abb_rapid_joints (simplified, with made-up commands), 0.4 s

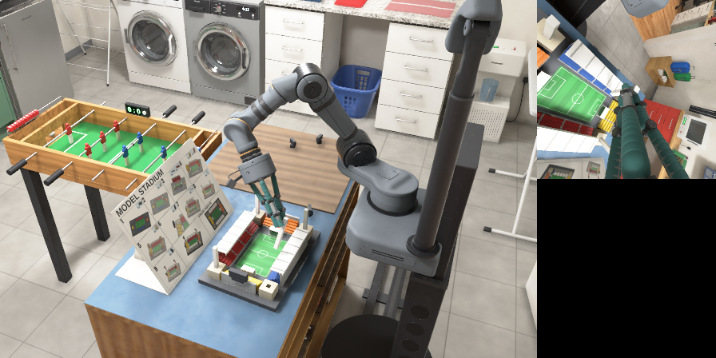R joints 25 -57 27 104 10 89 80, 338 222 183, -57 32 -75, -81 -7 58, 15. Torso joints 756. Base. Camera -65 1269 1173, 31 -74 -60, -92 -39 1
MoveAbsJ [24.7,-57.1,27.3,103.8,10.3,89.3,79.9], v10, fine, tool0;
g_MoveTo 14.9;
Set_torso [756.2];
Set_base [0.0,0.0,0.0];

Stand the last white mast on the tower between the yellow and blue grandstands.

MoveAbsJ [2.9,-45.6,41.3,77.7,-3.8,112.1,90.2], v300, fine, tool0;
g_MoveTo 9.5;
Set_base [0.1,0.1,0.0];
